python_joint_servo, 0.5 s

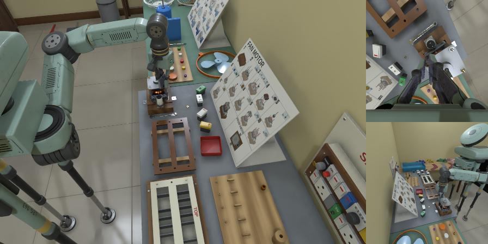R joints -96 108 76 104 69 98 113, 576 307 132, 0 0 -100, -83 56 0, 7. Torso joints 554. Base. Camera 571 -477 770, 6 66 -75, 99 -14 -4
arm.servo_j([-1.683, 1.886, 1.331, 1.808, 1.206, 1.718, 1.978])
arm.gripper.move(0.007)
torso.move(0.554)
base.move(0.000, 0.000, 0.000)

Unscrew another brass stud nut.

arm.servo_j([-1.678, 1.951, 1.385, 1.790, 1.159, 1.659, 0.844])
arm.gripper.move(0.005)
